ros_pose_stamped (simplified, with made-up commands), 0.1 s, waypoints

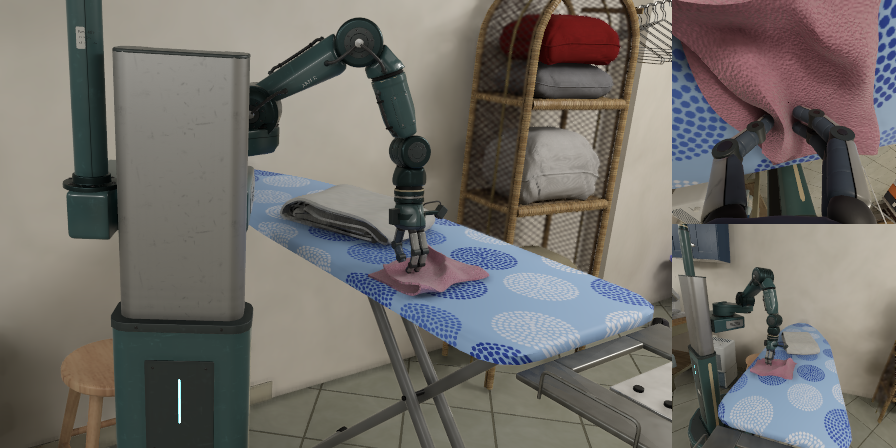R 110 -415 921, -12 -6 -99, -89 -44 13, 18, tips 0 -17 122, 10 15 123, -10 15 124. Camera -1167 -163 1385, 95 -8 -29, -6 -100 6
pose: {position: {x: 0.1101, y: -0.4150, z: 0.9212}, orientation: {x: 0.847, y: -0.527, z: -0.037, w: 0.056}}
gripper: {position: 0.0179}
thumb: {thumb_x: 0.0000, thumb_y: -0.0172, thumb_z: 0.1225}
index: {index_x: 0.0097, index_y: 0.0154, index_z: 0.1232}
middle: {middle_x: -0.0097, middle_y: 0.0149, middle_z: 0.1238}

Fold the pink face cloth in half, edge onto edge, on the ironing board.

pose: {position: {x: 0.1102, y: -0.4155, z: 0.9203}, orientation: {x: 0.847, y: -0.527, z: -0.039, w: 0.057}}
gripper: {position: 0.0106}
thumb: {thumb_x: 0.0000, thumb_y: -0.0128, thumb_z: 0.1224}
index: {index_x: 0.0097, index_y: 0.0117, index_z: 0.1232}
middle: {middle_x: -0.0097, middle_y: 0.0103, middle_z: 0.1236}
